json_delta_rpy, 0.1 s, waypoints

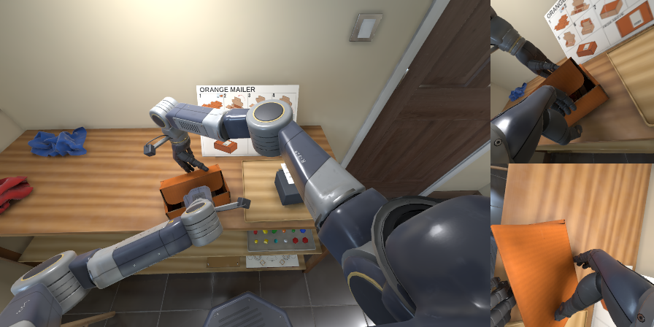R 579 -24 907, -40 -47 -78, 64 47 -61, 96, tips 15 -11 123, 22 105 125, 4 104 125, -12 104 122, -28 103 103. L 427 -22 884, 12 1 -99, -99 2 -12, 30, tips 15 -24 124, 21 -70 125, 4 -69 124, -12 -70 122, -27 -72 109. Base. Head -21 49. Camera 108 -27 1444, 61 -24 -75, -36 -93 0

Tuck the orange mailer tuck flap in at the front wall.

{"right": {"position": {"x": -5.9, "y": -4.2, "z": -6.0}, "rotation": {"roll": 5.6, "pitch": -6.3, "yaw": 1.1}, "grip": 0.83, "thumb": {"thumb_x": 0.7, "thumb_y": 8.1, "thumb_z": 2.0}, "index": {"index_x": -0.4, "index_y": -2.9, "index_z": 1.2}, "middle": {"middle_x": 0.0, "middle_y": -5.2, "middle_z": 0.7}, "ring": {"ring_x": 0.1, "ring_y": -7.1, "ring_z": 0.0}, "little": {"little_x": 0.0, "little_y": -5.0, "little_z": 3.3}}, "left": {"position": {"x": -11.1, "y": -1.1, "z": -5.0}, "rotation": {"roll": 0.0, "pitch": 8.6, "yaw": -0.5}, "grip": 0.33, "thumb": {"thumb_x": -0.2, "thumb_y": -0.5, "thumb_z": 1.0}, "middle": {"middle_x": -0.3, "middle_y": -3.0, "middle_z": 0.6}, "little": {"little_x": 0.0, "little_y": 0.1, "little_z": 0.0}}, "base": {"forward": 0.1, "left": -0.8, "turn_left": 0.0}, "head": {"pan": 0.6, "tilt": 0.0}}
